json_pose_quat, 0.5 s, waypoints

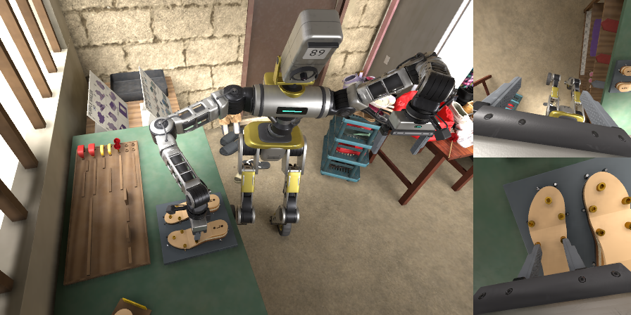R 461 -355 849, 2 -7 -100, -97 -25 0, 40. L 412 231 1230, 0 0 -100, 0 -100 0, 110. Base. Camera 983 -289 1787, -69 7 -72, 4 100 6
{"right": {"position": [0.461, -0.355, 0.849], "rotation": [0.022, 0.791, -0.611, 0.027], "gripper": 0.040}, "left": {"position": [0.412, 0.231, 1.230], "rotation": [0.000, 1.000, 0.000, 0.000], "gripper": 0.110}, "base": [0.000, 0.000, 0.000]}

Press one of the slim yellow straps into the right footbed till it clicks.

{"right": {"position": [0.405, -0.421, 0.876], "rotation": [0.026, 0.790, -0.611, 0.036], "gripper": 0.070}}
